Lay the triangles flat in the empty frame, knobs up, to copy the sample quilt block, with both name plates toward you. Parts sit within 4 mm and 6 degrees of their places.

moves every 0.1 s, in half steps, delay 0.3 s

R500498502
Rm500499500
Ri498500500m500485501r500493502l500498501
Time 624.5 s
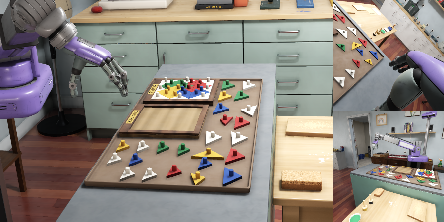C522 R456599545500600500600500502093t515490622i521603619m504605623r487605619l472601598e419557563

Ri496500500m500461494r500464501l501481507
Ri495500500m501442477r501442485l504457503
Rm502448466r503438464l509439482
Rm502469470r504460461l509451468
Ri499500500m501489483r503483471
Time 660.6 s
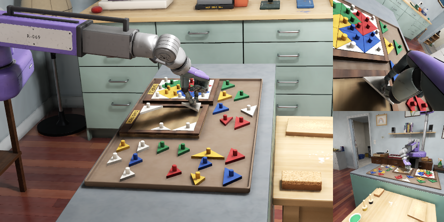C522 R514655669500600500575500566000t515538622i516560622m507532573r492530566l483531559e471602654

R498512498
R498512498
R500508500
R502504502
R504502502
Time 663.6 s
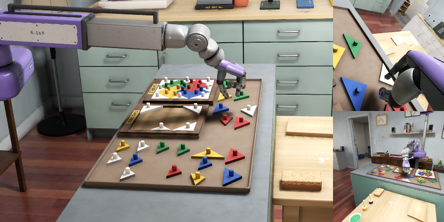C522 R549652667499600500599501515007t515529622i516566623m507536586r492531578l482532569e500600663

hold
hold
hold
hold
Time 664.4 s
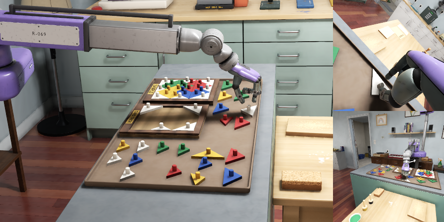C522 R557656666500600500600500501007t515529622i516566623m507536586r491532578l482532570e504605666

Rt500504500i500499500
Ri500499500
Rt500503500
Rt500503500i500498500
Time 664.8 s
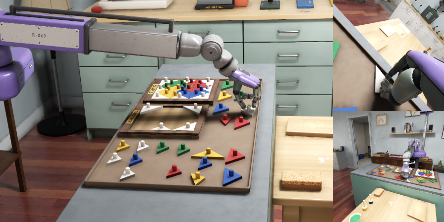C522 R557661666500600500600500501002t515534622i515566623m507536586r491532578l482532570e504608665

R498500500t500503500
Rt499503500i500498500
Rt500504500i501496499
Rt500499500i501495499
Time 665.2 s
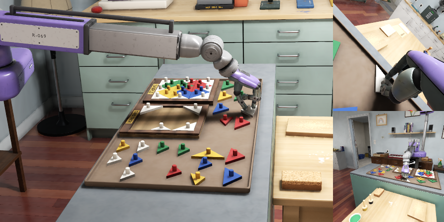C522 R557661666500600500600500501000t515538622i515564622m507536586r491532578l482532570e504608665

Rt500501499i500499500
Rt501507497i501495499m500499498r500499497l501500499
R498496500t501510496i501495499m500498496r500499496l501499496
R498486500t501508497i501494499m500498496
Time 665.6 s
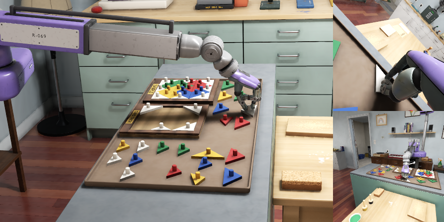C522 R557662666500600500600500501000t515537622i516562622m507536586r491532578l482532570e504608665

R496474498m500498496r500499496l501499496
R490458497500498500500m500498496r500499496l501499496
R482448494500494500500i500493499m500498496r500499496
R461452488500490500500m500499496r500499496l501500496
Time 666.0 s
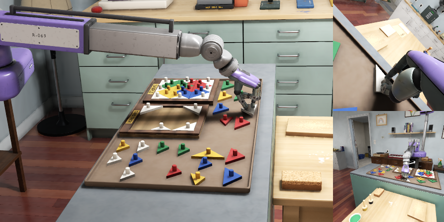C522 R557659666500600500600500501000t515539621i516562622m507535583r491531575l483531566e504606665

R437462482500484500500m500499496r500499496
R408476473500474500500i501494499m500499496r500499496
R387490467500466500500m500499496r500499496l500500498
R375498464500464500500m500499496r500500496
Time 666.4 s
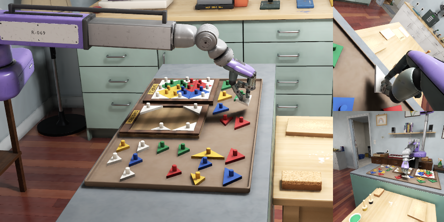C522 R549650664500600500600500508000t515539622i516561622m506534579r492529570l483531561e497598662

R373500464502464500500
R375500464502464502500m500500497
R375500462500464502500
R373500462500464502500
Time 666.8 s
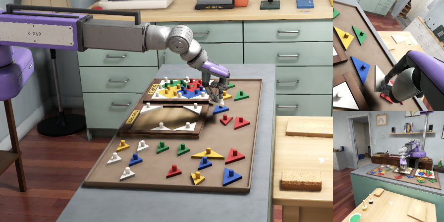C522 R525649656501600500594499533000t515539622i516561622m507533575r492529567l483531559e475597651

R375500464500464502500
R373500464500464502500
R379500464502466502500
R391500467502468502500
